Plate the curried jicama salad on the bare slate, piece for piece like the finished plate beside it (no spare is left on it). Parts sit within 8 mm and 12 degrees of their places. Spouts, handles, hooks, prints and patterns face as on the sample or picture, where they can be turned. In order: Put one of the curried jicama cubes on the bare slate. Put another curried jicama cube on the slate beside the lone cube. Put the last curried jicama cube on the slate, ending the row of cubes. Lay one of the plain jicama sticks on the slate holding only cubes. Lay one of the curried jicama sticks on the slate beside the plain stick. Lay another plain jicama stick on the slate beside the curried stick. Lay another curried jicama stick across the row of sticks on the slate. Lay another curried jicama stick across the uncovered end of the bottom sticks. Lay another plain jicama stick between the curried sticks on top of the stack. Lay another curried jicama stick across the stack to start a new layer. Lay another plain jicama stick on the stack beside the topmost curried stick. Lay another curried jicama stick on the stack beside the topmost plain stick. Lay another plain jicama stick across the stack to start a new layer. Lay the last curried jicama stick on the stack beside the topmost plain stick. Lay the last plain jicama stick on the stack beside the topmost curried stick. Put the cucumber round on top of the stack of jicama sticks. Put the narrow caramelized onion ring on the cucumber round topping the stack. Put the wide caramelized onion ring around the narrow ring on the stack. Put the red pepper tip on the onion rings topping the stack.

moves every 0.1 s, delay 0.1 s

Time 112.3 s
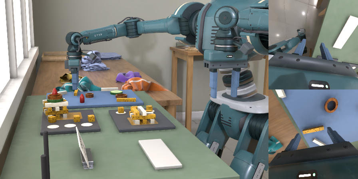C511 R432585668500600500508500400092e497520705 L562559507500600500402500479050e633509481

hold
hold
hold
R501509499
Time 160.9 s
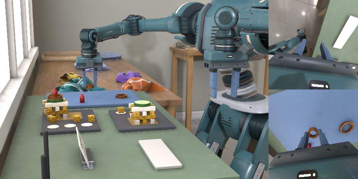C511 R451578649500600500598500521034e499516708 L562559507500600500402500479050e633509481

R524486461e488496485
R527490455e485496480
R528493454e484498477
R529495454500499499500e483500473
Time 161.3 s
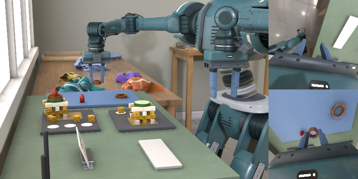C511 R462573631499600500598501521034e493515700 L562559507500600500402500479050e633508481

R529496454e483499471
R529496454
R529496454
R528495455
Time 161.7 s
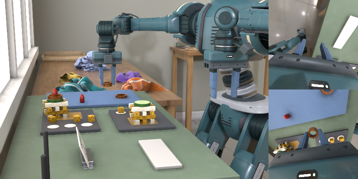C511 R475571611500600500598500522034e486515685 L562559507500600500402500479050e633509481

R528495454
R528495454
R528496454
R528496454
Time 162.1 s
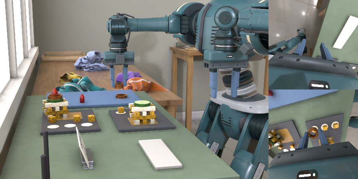C511 R487569591500600500598500522034e481515666 L562559507500600500402500479050e633509481

R529496454e498495451
R528497455
R527499457
R524502461
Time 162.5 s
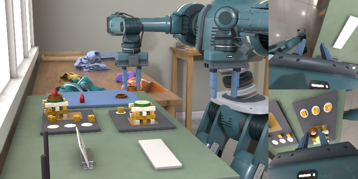C511 R499568571500600500598500522034e482514645 L562559507500600500402500479050e633509481

R518506470
R512509481500500499500
R506509490
R502506496
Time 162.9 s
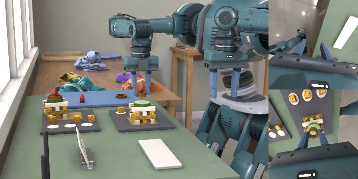C511 R505571562500600500598500522034e484515634 L562559507500600500402500479050e633509481

R501503499
hold
hold
hold
R500505501
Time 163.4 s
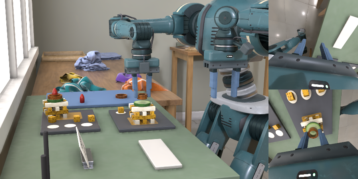C511 R505572562500600500598500522034e484516634 L562559507500600500402500479050e633509481

R500510501
R500509501
R500505500
R500502500
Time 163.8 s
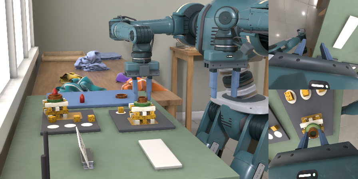C511 R505575562500600500598500522034e484518634 L562559507500600500402500479050e633509481

hold
hold
R500501500500500500530
hold
hold
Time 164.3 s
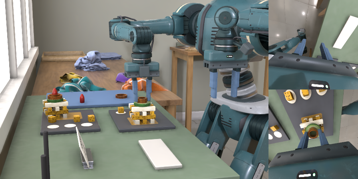C511 R505575562500600500598500522039e484518634 L562559507500600500402500479050e633509481

hold
hold
hold
R500494501
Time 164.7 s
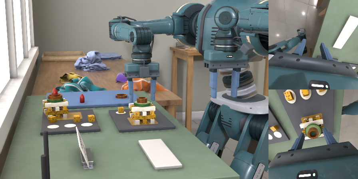C511 R505575562500600500598500522064e484518634 L562559507500600500402500479050e633509481

R499484502
R497481512
R493485529
R490493544
